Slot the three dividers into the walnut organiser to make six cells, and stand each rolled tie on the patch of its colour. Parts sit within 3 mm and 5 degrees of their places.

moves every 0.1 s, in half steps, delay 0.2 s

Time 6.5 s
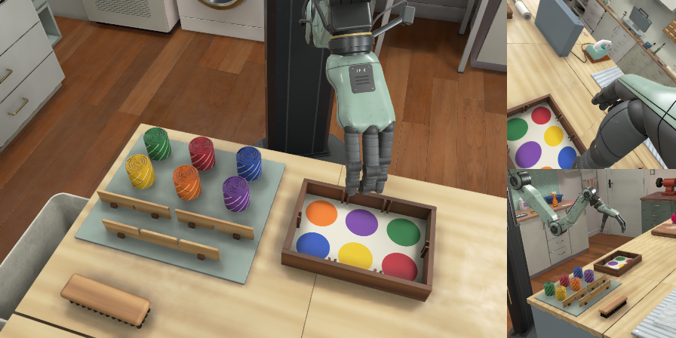C550 R536638373500600500513500401115t519487648i527625649m505626650r484626645e533636468

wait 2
Ri501500500m501500500r500488501
Ri502500500m502500500r500451492
Ri503500500m502500500r502430465
Rm502500500r503440438
Rr504472445
hold
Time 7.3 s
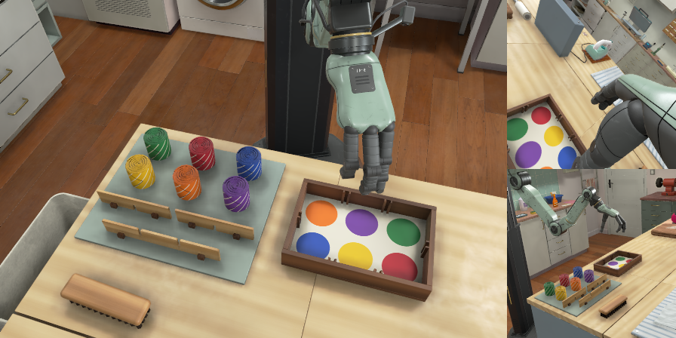C550 R536638373500600500513500401115t519487648i529625649m507626650r483576636e533636468

Rr500500491
Ri500499500
R491504500501502503500t500504501i500494501m500496500
R478508500500502504500t500507501i500491501m500493500
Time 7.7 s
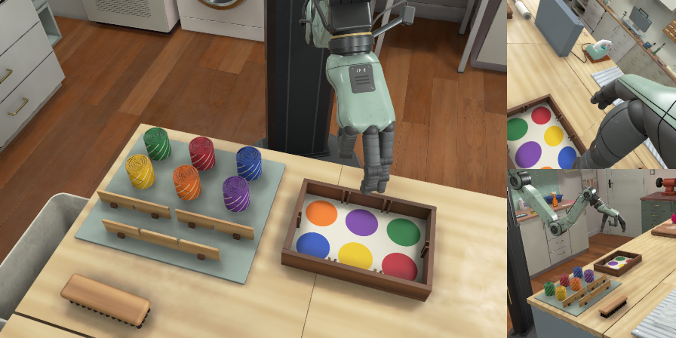C550 R536638373500600500513500401115t519487647i530625649m508626650r487548581e533636468

R457516497500504509500t500510501i500489500m500490500
R435526498501508516500t500510500i500489500m500489500
R419532497501512521500t500510500i500490500m500489500
R411536496502512523500t500510500i500490500m500489500
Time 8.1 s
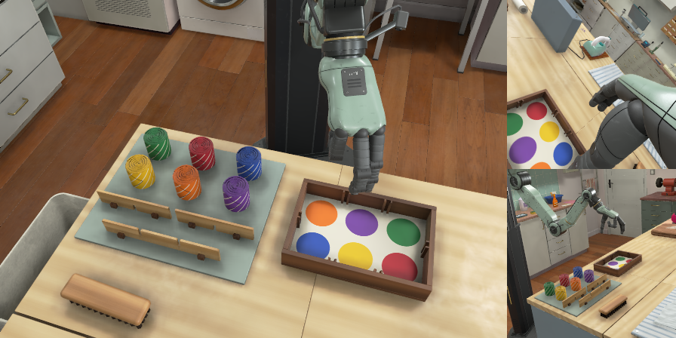C550 R531640373496600500511501401104t520494649i530615650m508619650r487548580e532637468

R410538497502512523500t500511500i500489500m500489500
R409538497502512523500t500511500i500489500m500489500
R409536497501512525500t500511500i500490500m500489500
R407536496501512525500t500510500i500495500m500495500
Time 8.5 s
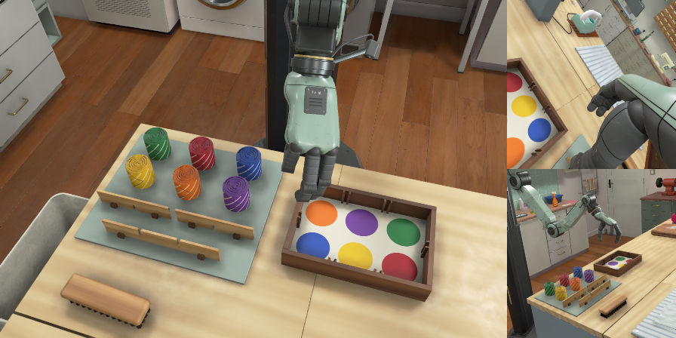C550 R511647372480598503501504400077t520507649i530601650m508605650r487548580e529638470

R409538497501512525500t500503500i500497500m500495500
R409538497501512525500t500502500m500496500
R408538494501512525500t500499500m500499500
R408538494500512524500t500510499i500494499m500496499r500501498
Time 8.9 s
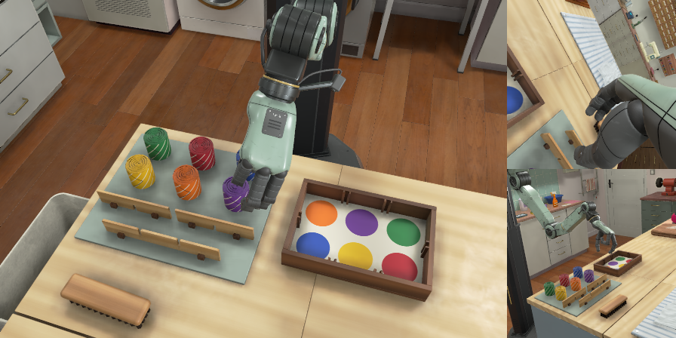C550 R490656372464593508491505400056t520519649i530593650m508595650r487548580e525639472

R407538496500512524500t500501500i501499500m500499500r500500499
R409540497501512525500t500504500i500498500m500497500
R411540496502512523500t500498500i500503500m500501500r500500501
R417540494500510522500t500499500i500502500
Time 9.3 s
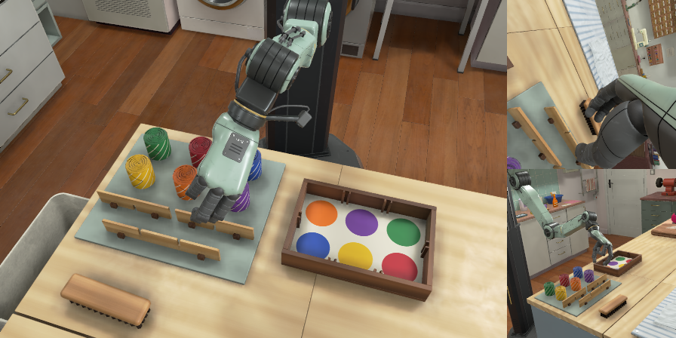C550 R468664371449585513481504402047t520523648i530588650m508591649r487549579e522638472

R425542495500508520500
R434546495500508518500
R451542497500506513500
R472536498498502508500
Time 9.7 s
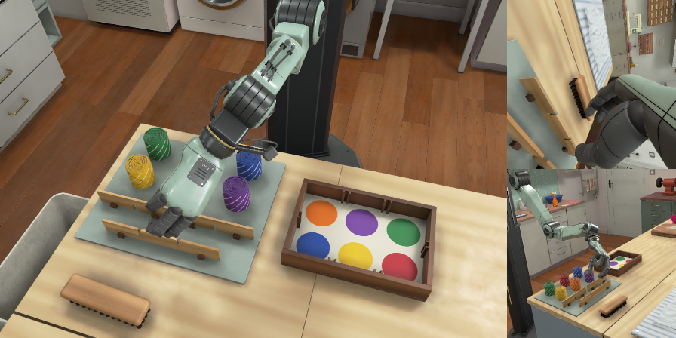C550 R449673370437575520472502404051t520522649i531591650m508592649r487549580e517635470

R487524498
R496508498499500502500
hold
hold
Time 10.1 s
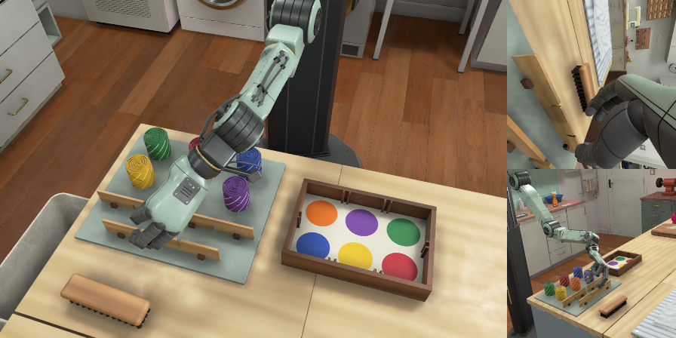C550 R441681370433571522469501405051t520521649i531591650m508592649r487549580e515633468

R502502501
R507516499t500504500i500496500m500497500
R512530497499498502500t500507500i500493500m500493500
R513538495t500510500i500490500m500490500
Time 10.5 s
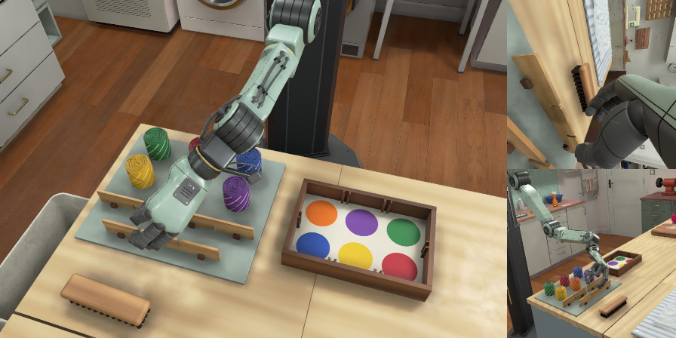C550 R441681370433571522469500405051t520521649i531591650m508592649r487549580e515633468

R511544496t500504500i500495500m500496500
R505540498t500503500i500495500m500496500
R502532501t500503500i500495500m500496500
R499516502i500495500
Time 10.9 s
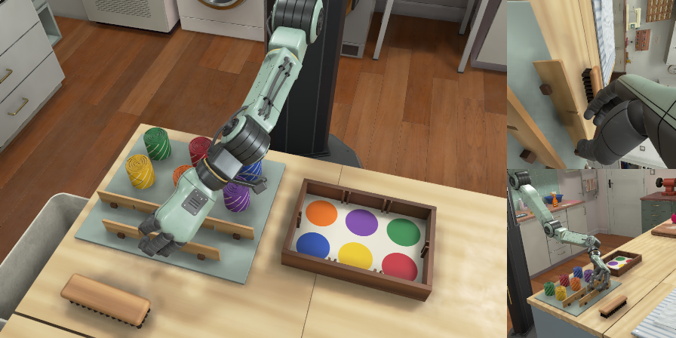C550 R444689369432570521470500405034t520530649i531582650m508583649r487549580e516632467

Rt500504500i500495500m500496500
R500500500t500504500i500495500m500496500
Rt500504500i500495500m500496500
Rt500504500i500495500m500496500
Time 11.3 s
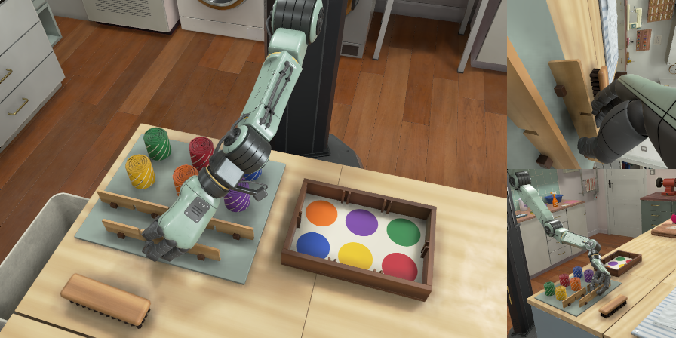C550 R444693369432570521470500405026t520533649i531577650m508579649r487549580e516632466

Rt499504500i500495500m500496500
Rt499504500i500495500m500496500
Rt500504500i500494500m500496500
Rt500505500i500494500m500496500
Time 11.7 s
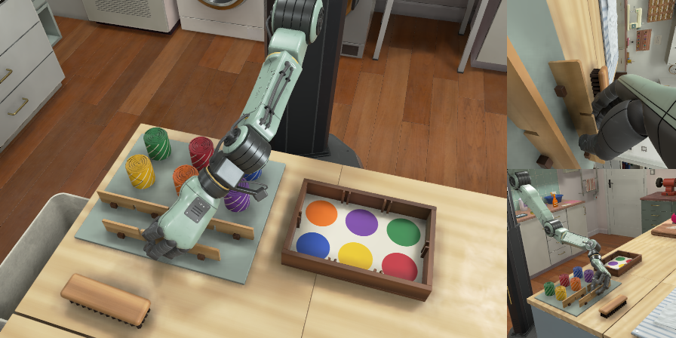C550 R444693369432570521470500405016t520538649i531571650m508574650r487549580e516632466

Rt500505500i500494500m500496500
Rt500505500i500499499m500496500
Rt500505500m500496500
Rt500500499m500496500
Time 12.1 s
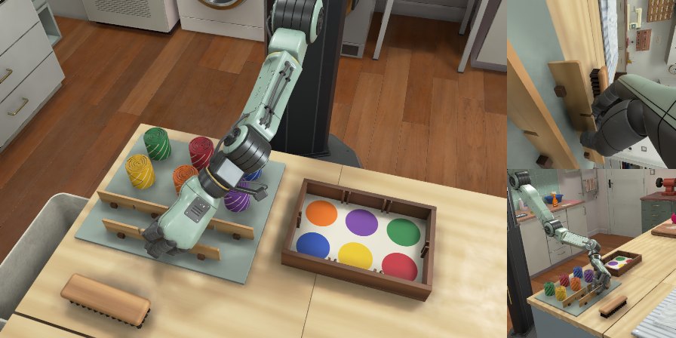C550 R444693369432570521470500405005t520543649i531565651m508569650r487549580e516632466

Rt500501500i499498500m501500500
Rt501510497i498493498m500497498r500500498
Rt502520493i498489496m499493496r500500496
R500498500t503526489i497486494m499489494
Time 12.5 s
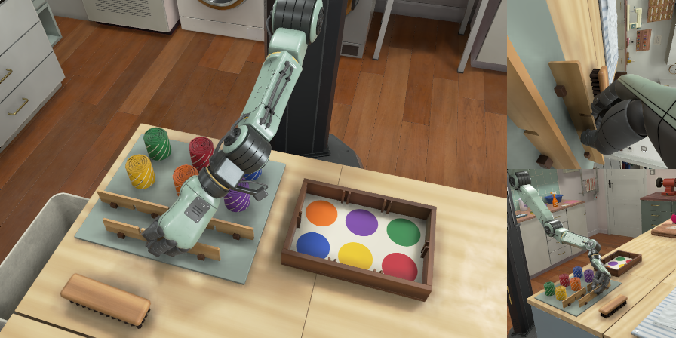C550 R444693369432570521470500405003t519544649i531567650m508566650r487549580e516632466

R500484500t503525490r500500496
R500466500r500500497
R502444501r500500497
R504426502r500500497
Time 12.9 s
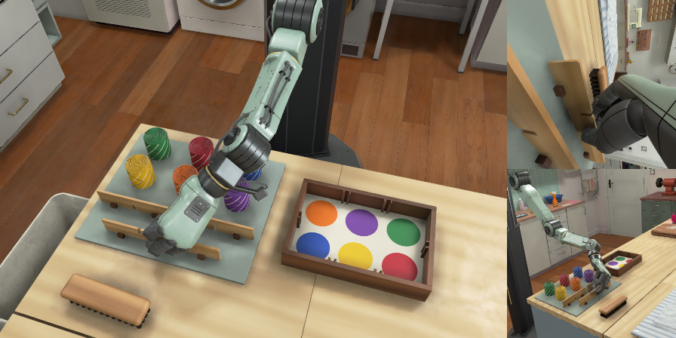C550 R444692369432570521470500405000t519547648i531565650m508566649r487549576e516632466

R522424500
R544436501r500501497
R569454499
R587472499501500503500r500501497
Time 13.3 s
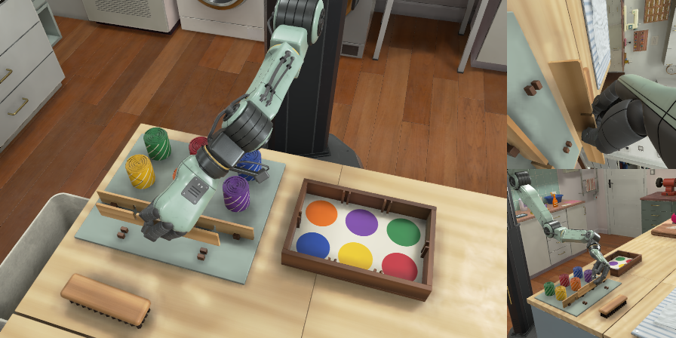C550 R446678369432571521470499405000t519547648i531565650m508566649r487549572e518634469

R598488500
R602496500r500501498
R604498500
R604500500
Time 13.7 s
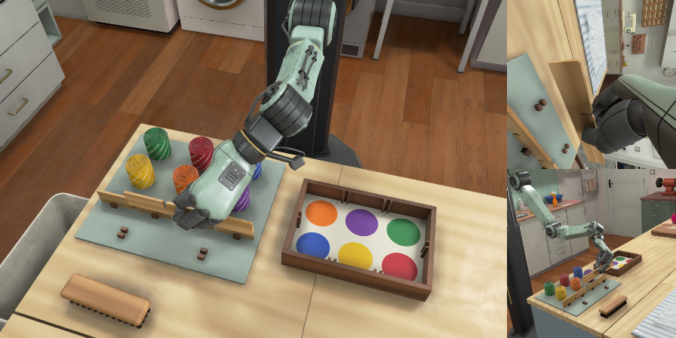C550 R464671369432570520471499404000t519547648i531565650m508566649r487550569e526638471

R602500500
R601500501
R603502502502500501500
R602502500
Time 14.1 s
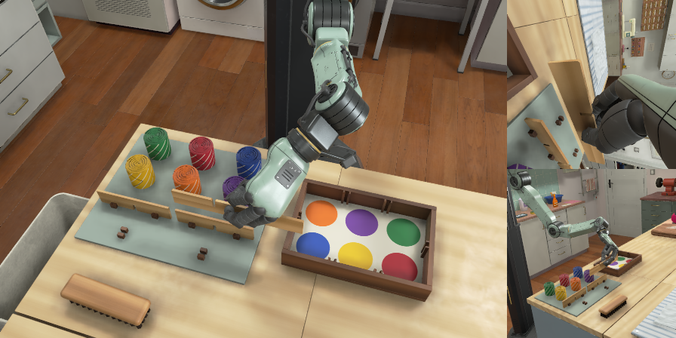C550 R487670369431570520471499404000t519547648i531565650m508566649r487551568e536640472

R602500500
R602498500
R601500501
R599502501502500501500
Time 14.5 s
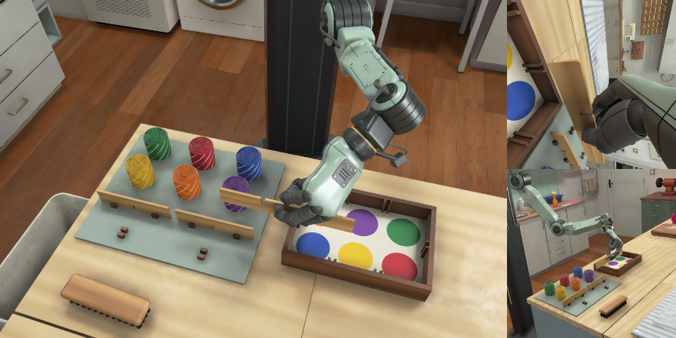C550 R510670370431569521471499404000t519547648i531565650m508566649r487551568e546640472

R593506500
R586514501
R572526501500500500500
R557534501
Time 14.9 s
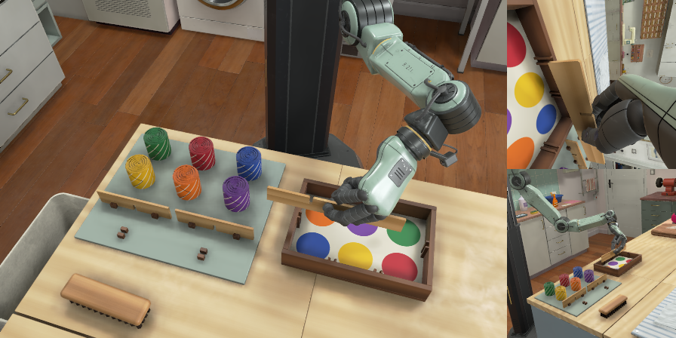C550 R532671370430569521471500404000t519547648i531565650m508566649r487551568e555637470

R536538499
R516532499
R504520500
hold
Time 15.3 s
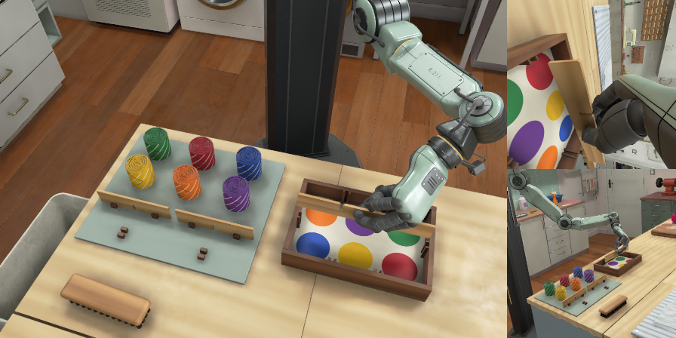C550 R545678370430568521471499404000t519547648i531565650m508566649r487551568e562634469

hold
hold
R499504502495500502500
R497508501492500503500
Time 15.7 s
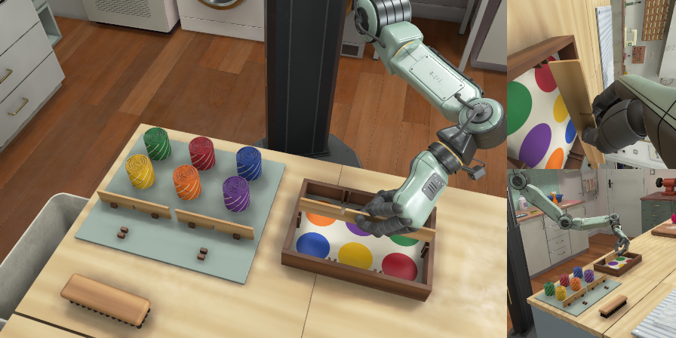C550 R545681370430568521471500404000t519547648i531565650m509566649r487551568e562634468

R497512501496500503500
R500512500
R505510498499500502500
R505508498
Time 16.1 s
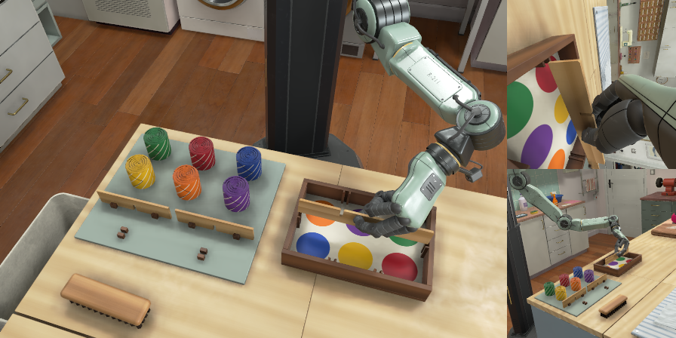C550 R545682370429568519471496404000t519547648i531565650m509566649r487551568e562635470

R503506499499500497500
R500508500500500496500
R497508501500500496500
R497506501500500496500
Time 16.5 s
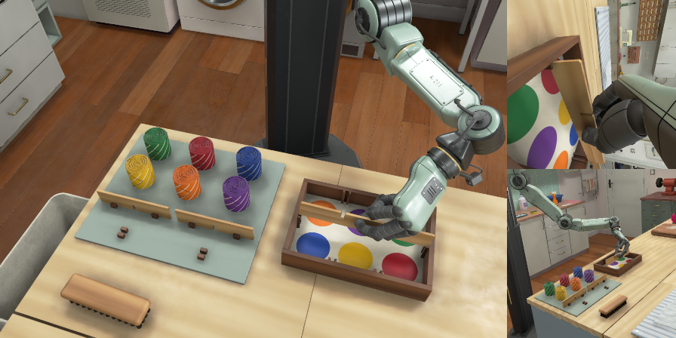C550 R546684370429568519471496405000t519547648i531565650m508566649r487551568e562634469

R499504502499500497500
hold
hold
hold
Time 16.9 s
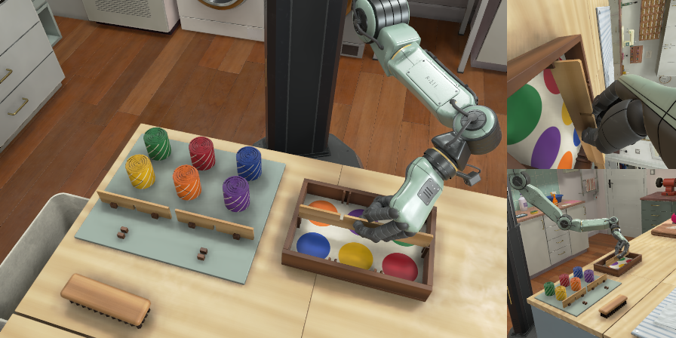C550 R545686370431570519470496405000t519547648i531565650m509566649r487551568e561635470

R500508500
R500518500
R498524499
R500524500t504523491i497488495m498488494r499501500
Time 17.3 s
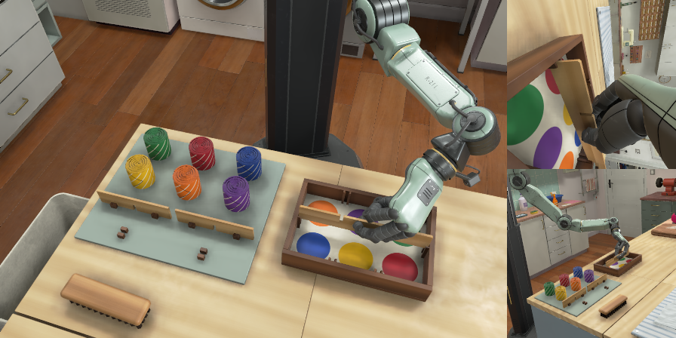C550 R545687370431570518470496405000t519547648i531565650m509566649r487551568e561635470

R500522500
R500518500t503518494i498491497m499491496r500501500
R500512500t501506498i500497499m501497499r501500500
R500508500t501500500i501500500m501500500r501499500
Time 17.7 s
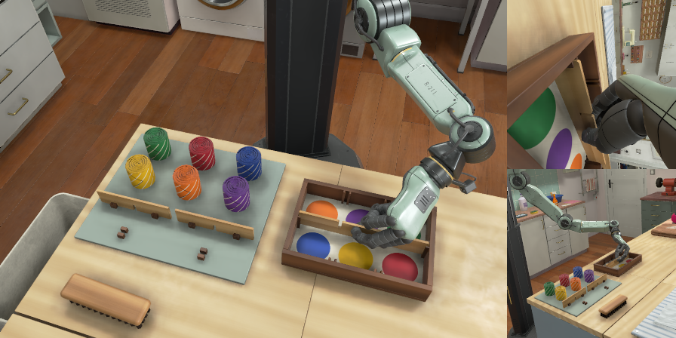C550 R545692370431570518470496405000t519547648i530565650m507566649r486552567e562634469

R500502500t500499500i500501500m501501500
hold
R499500502t500500499i500501499m500501499
Rt500498499i500503499m500503499
Rt500493500i500508500m500508500r500499503
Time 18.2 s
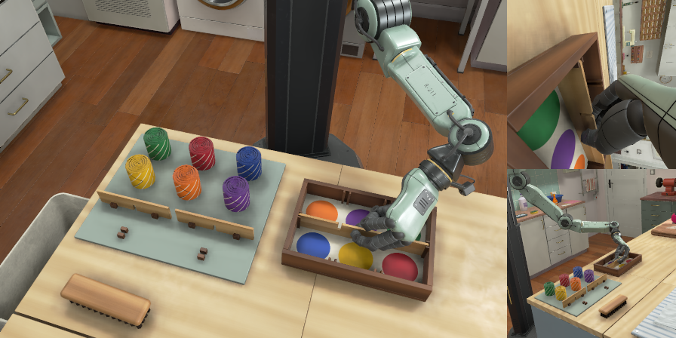C550 R545693370431570518470496405003t519545649i531567650m508567650r487551567e562634468

Rt500489500i500511500m500510500r500499506
Rt500492501m500507501r500498509
Ri500504500
R500496500r500499506
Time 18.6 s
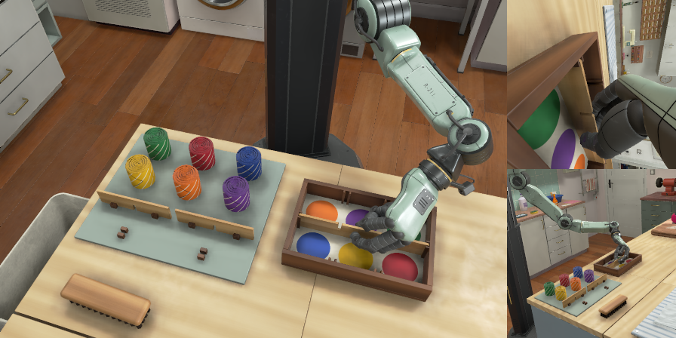C550 R545693370431570518470496405017t519539648i531574650m508575649r487550570e562634469

R500484500t500498500i500502500m500502500
R500466500
R500444500i500501500
R495428502
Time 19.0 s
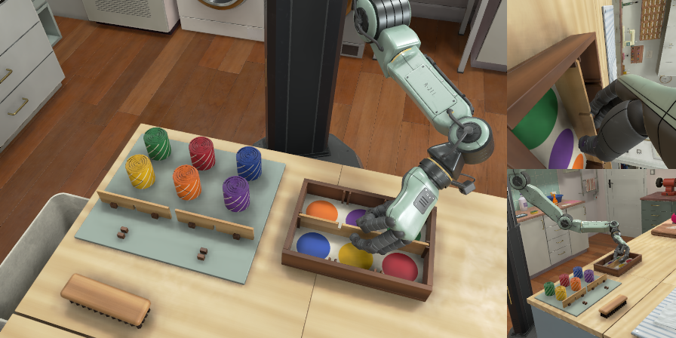C550 R545692370431570518470496405025t519534649i531578650m508578650r487548579e562634469

R471428504499500497500
R444440507498500495500
R419462508499502493500
R404480510500502491500
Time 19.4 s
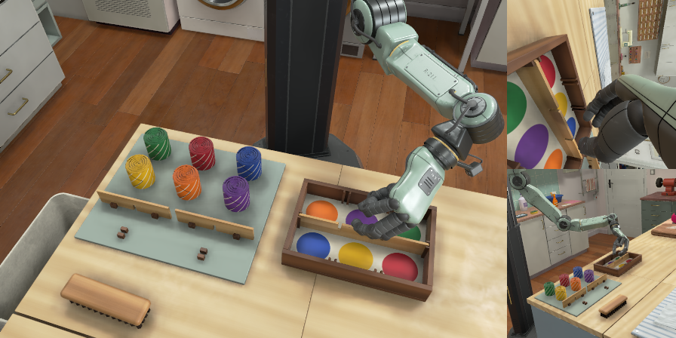C550 R543678370432571517471496404028t519533649i531580650m508580650r487548579e560637471

R397492511500500491500
R395498512498500490500
R393498511498500490500
R393498511498500490500
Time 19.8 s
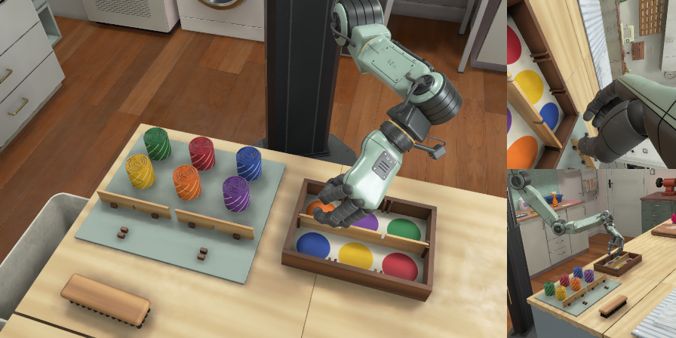C550 R523672372437576517470497405028t519533649i531579650m508580650r487548579e549642476

R395498512498502490500
R396500510498502490500
R398502509498500490500
R404504510498500490500
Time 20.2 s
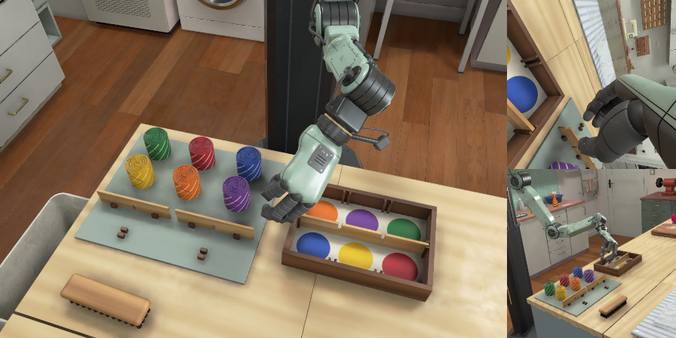C550 R499672375444581517470498405028t519533649i531579650m508580650r487548579e538644479

R413512510497500492500
R428520508498500495500
R451526506500500496500
R474526503499500497500
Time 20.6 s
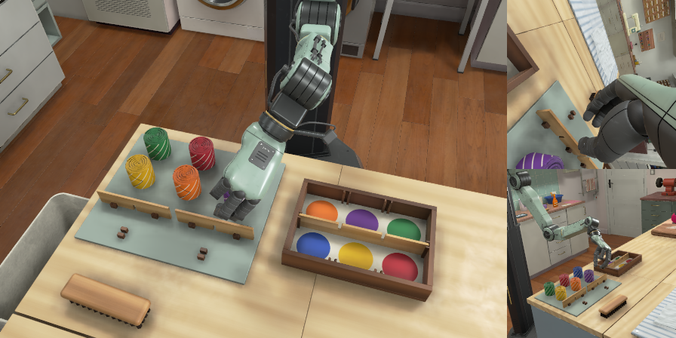C550 R478674377450585515469499405028t519533649i531579650m508580650r487548579e528644479

R490518502
hold
hold
hold
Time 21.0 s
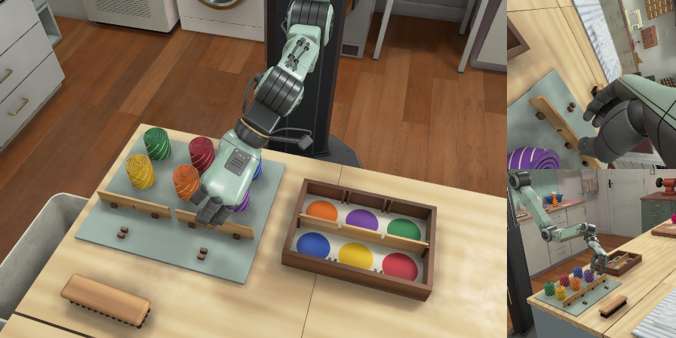C550 R471679378453587515469500405028t519533649i531579650m508580650r487548579e525644480

R501514498
R503532499t500503500i500499500m500498500
R503542499500498500500t500506500i500495500m500495500
R503542499
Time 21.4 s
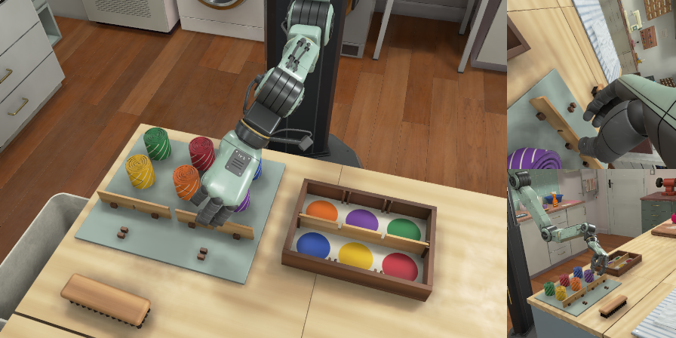C550 R471680377452587515469500405028t519533649i531579650m508580650r487548579e525644480

R500538500t500505500i500495500m500495500
R500530500t500505500i500495500m500495500
R500516500t500505500i500495500m500495500
R502506501t500505500i500495500m500495500
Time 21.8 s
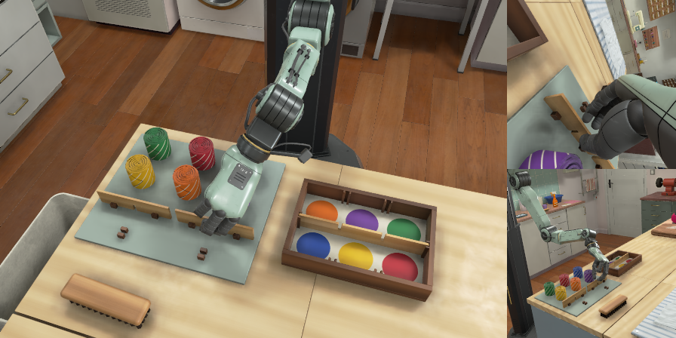C550 R471689377452587515470500405017t519538649i531575650m508574650r487548579e526645482

Rt500505500i500495500m500495500
Rt500505500i500495500m500495500
Rt500505500i500495500m500495500
Rt500502499i499499499m500499499
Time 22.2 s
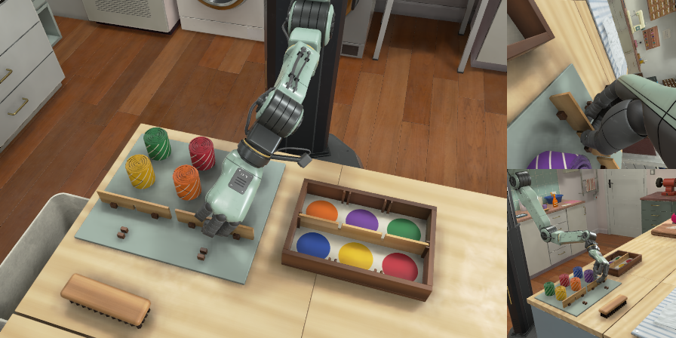C550 R471692377452587515470500405005t519544649i531568650m508568650r487548579e526645482

Rt502515494i498493497m499494496r500500499
Rt504529488i497487495m498488493r500500496
Rt505537482i496482492m498483490
Rt505535483r500500496
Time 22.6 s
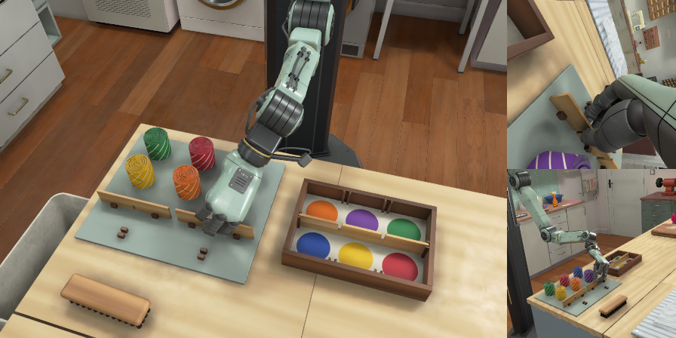C550 R471692377452587515470500405001t519546649i531566650m509566650r487548579e526645482

R500496500t505535483i496482492m499482491r500500497
R500482500r500500497
R500466500r500500497
R500444500r500501497
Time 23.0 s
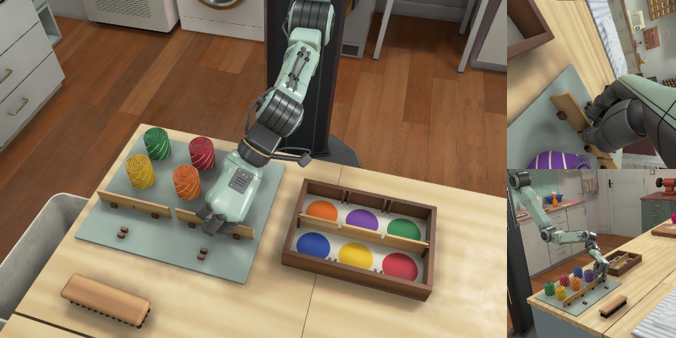C550 R471691377452587515470500405000t519548648i529566650m507566649r487548574e526645482

R504426500500498500500
R519422498500490500500r500501497
R537432497500482500500
R550454497500474500500
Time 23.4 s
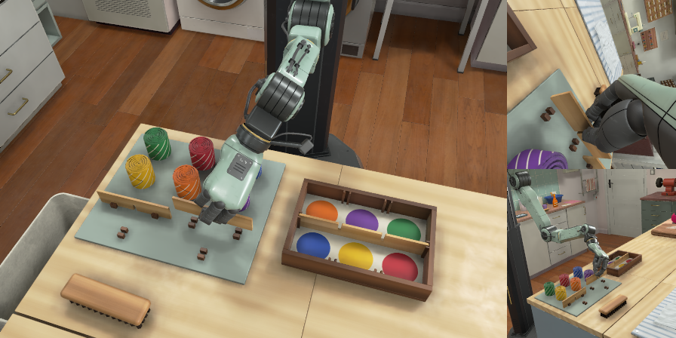C550 R472680377452587514471499404000t519548648i529566650m507565650r487549571e525645481

R560476495502468501500r499502499
R566492496501466503500
R566496496499466502500
R566500496500464500500
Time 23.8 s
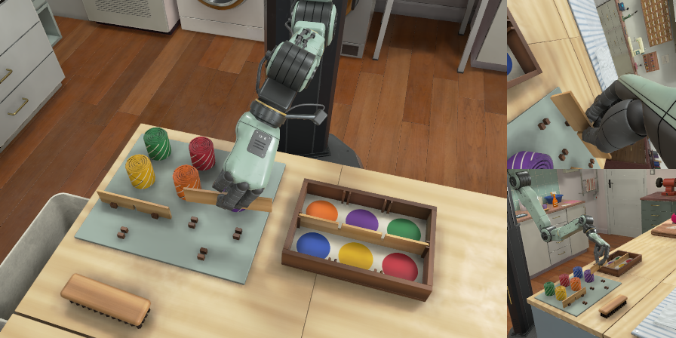C550 R482669376450586504490499401000t519548648i529566650m507565650r487550568e528646483

R566500496500464500500
R566502496500464500500
R564500495500464500500
R564502495501464498500
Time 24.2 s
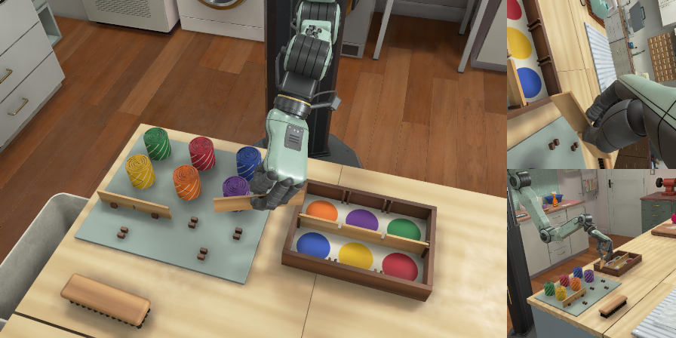C550 R497668375449586490518499402000t519548648i529566650m507565650r486551568e531649488

R564502495501464498500
R564500495500464500500
R564500495498464499500
R564500495498464499500t504535483
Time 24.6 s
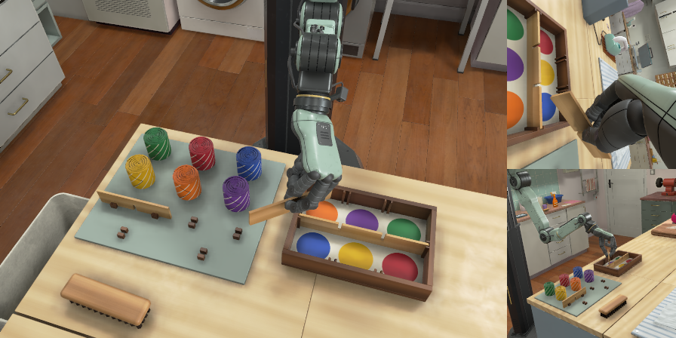C550 R512669373454585477544499410000t519548648i529566650m507565650r486551568e533650490

R564500495500464500500
R563500492500464500500
R563500492500464500500
R564500495501464498500
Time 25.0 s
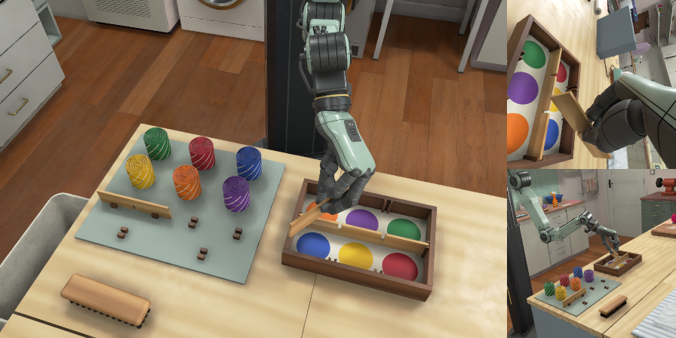C550 R527668371461585464567499426000t518548648i529566650m507565650r486551568e534650490

R562502494500466500500
R558506494500466500500
R555512495500468500500
R551524495500472500500
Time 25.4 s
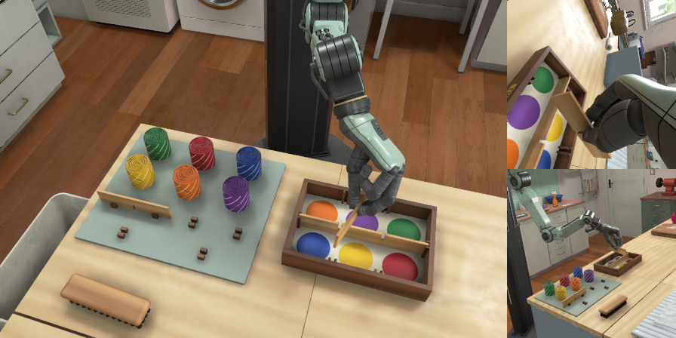C550 R542669369472585455585500447000t518548648i529566650m507565650r486551568e536649488

R542536496501476498500
R526540497501484498500
R512534499500492500500
R504520500
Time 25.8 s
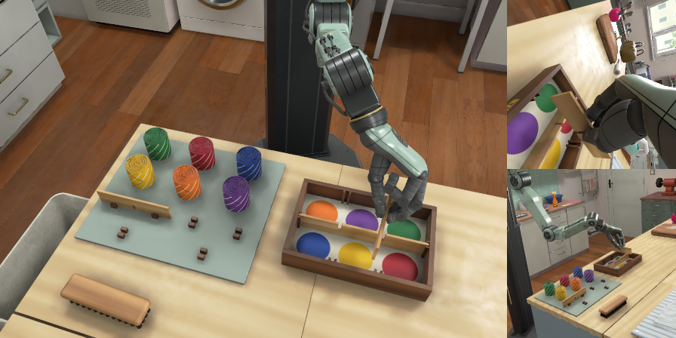C550 R554674368483585450594500467000t518548648i529566650m507565650r486551568e537648485

hold
hold
hold
R496504503500498496500
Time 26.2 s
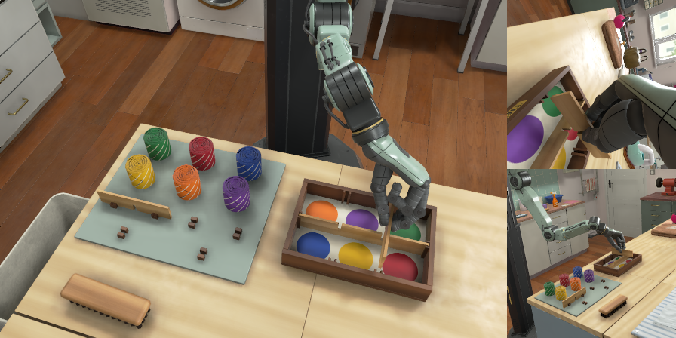C550 R555679368484585449596500471000t518548648i529566650m507565650r486551568e537648485

R495510502499496493500
R496514503497496496500
R498514504496498500500
R502510505t503534484
